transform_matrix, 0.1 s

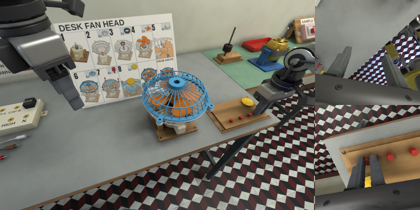R 462 -357 30, 0 0 -100, -35 94 0, 11. L 312 190 228, 0 0 -100, -63 -78 0, 58. Base. Head 2 47. Camera 120 3 413, 68 3 -73, 4 -100 0
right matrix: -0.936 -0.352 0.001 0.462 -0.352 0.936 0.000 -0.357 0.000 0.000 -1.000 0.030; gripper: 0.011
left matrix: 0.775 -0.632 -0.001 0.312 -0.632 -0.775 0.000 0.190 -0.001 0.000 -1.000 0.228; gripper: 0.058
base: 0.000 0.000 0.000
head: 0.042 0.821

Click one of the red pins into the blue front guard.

right matrix: -0.936 -0.352 0.002 0.462 -0.352 0.936 -0.001 -0.357 -0.002 -0.002 -1.000 0.034; gripper: 0.000
left matrix: 0.775 -0.632 -0.001 0.313 -0.632 -0.775 0.002 0.190 -0.002 -0.001 -1.000 0.227
head: 0.039 0.821
